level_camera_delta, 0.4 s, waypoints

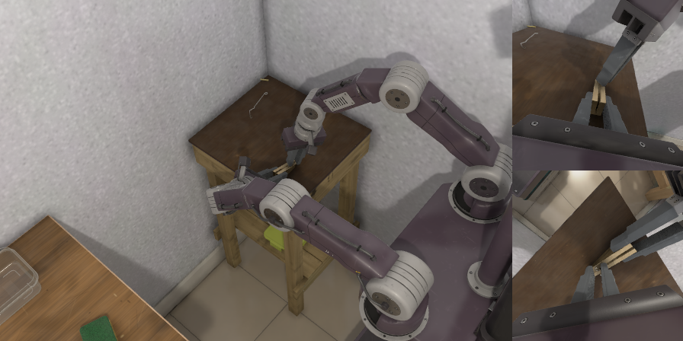R 15 1259 1069, -23 96 14, -93 -18 -32, 15. L -31 1271 1028, 55 49 67, 77 0 -63, 21. Camera 2053, -6 77 63, 100 8 0

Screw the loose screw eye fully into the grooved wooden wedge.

R500500499516437491500 L500501500499500500480
